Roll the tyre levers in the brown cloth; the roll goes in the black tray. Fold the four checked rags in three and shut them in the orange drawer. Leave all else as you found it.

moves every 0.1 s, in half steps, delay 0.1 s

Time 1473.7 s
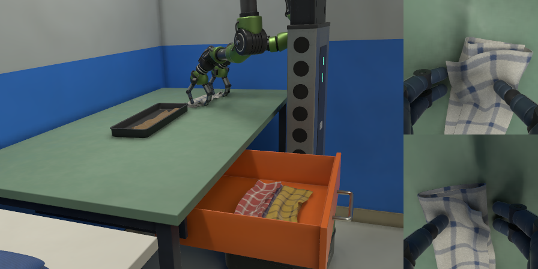C516 R519591770495600504585506447053t500464646i512535647m488534646e617515735 L492590719495600502408494538056t500537645i512464646m488464646e545517634

hold
Rt500505500i500495500m500495500 Lt500495500i500505500m500505500
L499504498
Rt500506500 Lt500495500i500505500m500505500
Rt500506499i500495500m500495500 Lt500495500i500505500m500505500
Rt500506499i500495500m500495500 Lt500495500i500505500m500505500
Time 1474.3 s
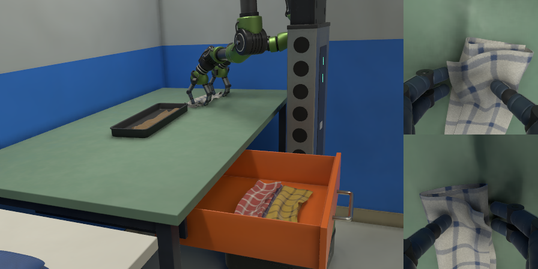C516 R519591770495600504585506447046t500469646i512531646m488532646e617515735 L492590719495600502408494538048t500532646i512467647m488467647e545517634

Rt500506500i500495500 L500504500t500495500i500505500m500505500
Ri500495500m500495500 Lt500495500i500505500m500505500
Rt500504500i500495500 Lt500495500i500505500m500505500
R500504500t500505500i500495500m500496500 Lt500495500i500505500m500505500
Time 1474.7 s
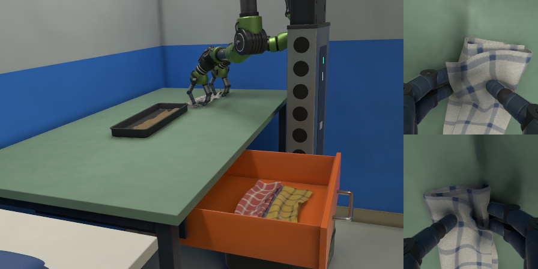C516 R519591770495600504584507447035t500475646i512527646m488528646e617515735 L492591719494600502408494538038t500527646i512472647m488472647e545517634

Rt500505500i500496500m500496500 Lt500495500i500505500m500505500
R500506500t500505500i500496500m500496500 Lt500495500i500505500m500505500
Rt500505500i500496500m500496500 Lt500495500i500505500m500505500
R500504500t500506500i500496501m500496501 L501504497t500495500i500505500m500505500
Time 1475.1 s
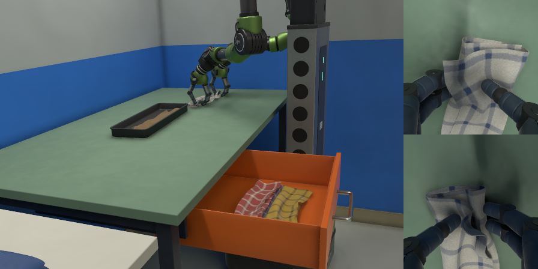C516 R519591770494600504584507447026t500480646i512523646m488524646e617515735 L492591720494600503408494538026t500521646i512478646m488477646e545517634

Ri500495500 Lt500495500i500505500m500505500
Rt500506499i500495500m500496500 Lt500494500i500505500m500505500
R500506500t500506500i500494500m500495500 Lt500494500i500505500m500505500
Rt500506500i500495500m500495500 L501506497t500494500i500505500m500505500
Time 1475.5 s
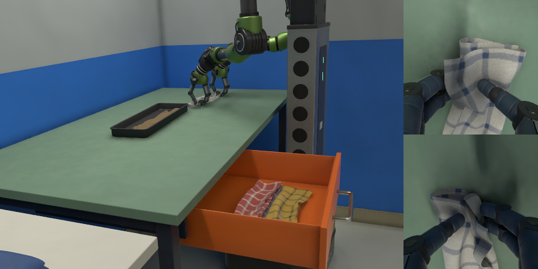C516 R519591770494600504584507447018t500485646i512518647m488522647e617515735 L492591720494600503408493538017t500516646i512482647m488481647e545517634

Rt500505500i500495500m500495500 L501506497t500499500i500506500m500506500
Rt500500499i500494500m500495500 Lt500500499i500506499
Ri500494500m500494500 Li500507499m500506499
Ri500493500m500494500 L501504497i500507499m500506499
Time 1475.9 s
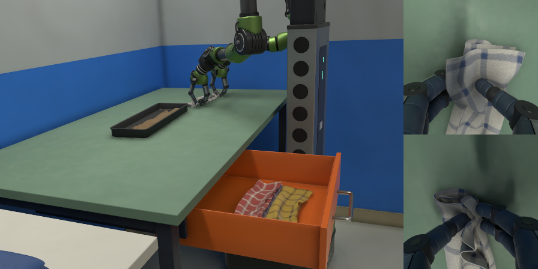C516 R518591770494600504584508447010t500489646i512513647m488517647e617515735 L492591720494600503408493538011t500514646i512487647m488486647e545517634

Ri500493499m500494500 Lm500506500
Rt500501500i500493499m500494499 Li500506500m500505500
Rt500501500i500493499m500494499 Li500505500m500506500
Ri500493499m500494499 L499506498i500506500m500507499
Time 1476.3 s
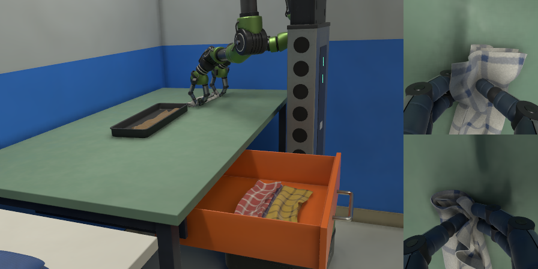C516 R519591770494600504584507447007t500486646i512508647m488513647e617515735 L492591719494600503408493538007t500515646i512492647m488490647e545517634

Rt500501500i500493499m500494500 Li500507499m500507499
Rm500494500 L501504497m500507499
Ri500497498m500493499 Li500503499m500502499
Ri500498499m500492499 Lt500492497i500506497m500507497
